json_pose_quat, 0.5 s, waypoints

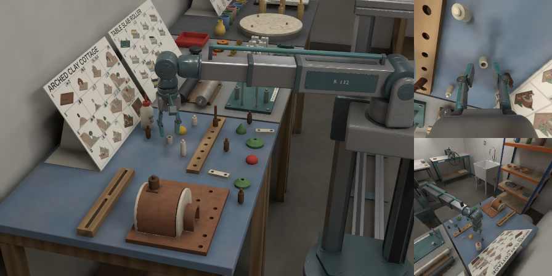R 226 -681 46, 0 0 -100, 50 -87 0, 37. Base. Camera 1691 -149 942, -83 -23 -51, -27 96 0
{"arm": {"position": [0.226, -0.681, 0.046], "rotation": [0.000, 0.966, 0.258, 0.000], "gripper": 0.037}, "base": [0.000, 0.000, 0.000]}

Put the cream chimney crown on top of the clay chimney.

{"arm": {"position": [0.227, -0.683, 0.020]}}
